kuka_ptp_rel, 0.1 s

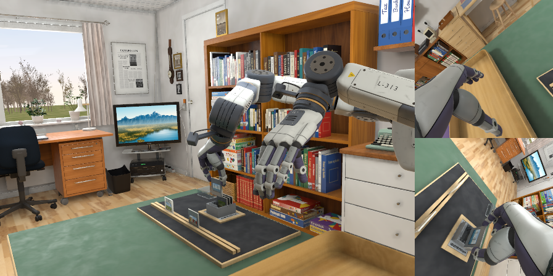R joints 111 54 -120 94 78 -109 119, 505 -433 130, -26 0 -97, 0 -100 0, 30, tips 15 16 124, 15 77 125, 6 44 69, -10 41 61, -21 40 56. L joints 83 0 -68 81 43 -99 68, 595 -100 207, 0 0 -100, -100 0 0, 96, tips 15 12 123, 21 -106 124, 4 -106 125, -13 -107 122, -28 -104 102. Torso joints 606. Camera 1044 306 382, -57 -81 -14, -82 58 -4

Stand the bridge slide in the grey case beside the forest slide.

R: PTP_REL {A1 -0.09, A2 1.05, A3 -0.16, A4 0.96, A5 -0.58, A6 0.11, A7 0.12}
R: GRIP(14.9)
L: PTP_REL {A1 -0.03, A2 0.08, A3 0.02, A4 0.04, A5 0.02, A6 0.03, A7 -0.02}
